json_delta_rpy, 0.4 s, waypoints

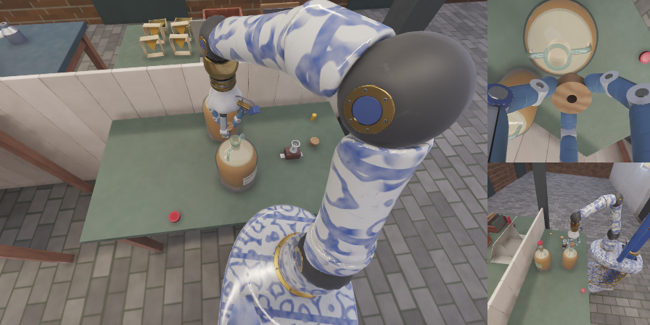R 394 248 1052, -1 0 -100, -51 86 0, 31, tips 0 -20 145, 22 13 146, -22 13 146. Base. Camera 6 158 1519, 50 5 -87, 11 -99 0

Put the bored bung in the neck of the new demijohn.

{"arm": {"position": {"x": 7.1, "y": -21.0, "z": -9.2}, "rotation": {"roll": -0.4, "pitch": 0.0, "yaw": -0.1}, "grip": 0.12, "thumb": {"thumb_x": 0.0, "thumb_y": 21.9, "thumb_z": -11.1}, "index": {"index_x": -29.0, "index_y": -16.3, "index_z": -18.0}, "middle": {"middle_x": 30.9, "middle_y": -16.3, "middle_z": -19.0}}}
